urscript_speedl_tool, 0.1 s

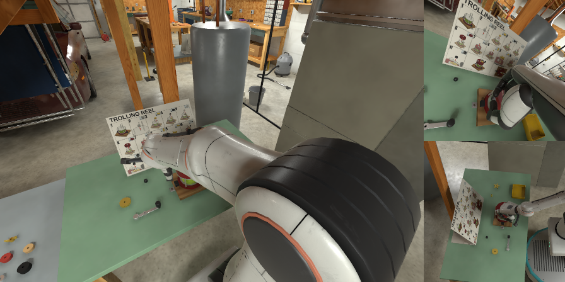R -168 583 506, 0 100 4, -5 -4 100, 2, tips 24 49 155, 26 81 157, 9 63 91, -14 61 81, -31 58 74. Base. Camera 722, 0 63 77, 100 0 0

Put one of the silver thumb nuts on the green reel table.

speedl(in_tool([0.122, -0.032, 0.138, 0.00, -0.02, 0.93]), a=5)
rq_move(255)
set_thumb([0.000, 0.000, 0.000])
set_index([0.000, 0.000, 0.000])
set_middle([0.000, 0.000, 0.000])
set_ring([0.000, 0.000, 0.000])
set_little([0.000, 0.000, 0.000])
set_base([0.000, 0.000, 0.00])
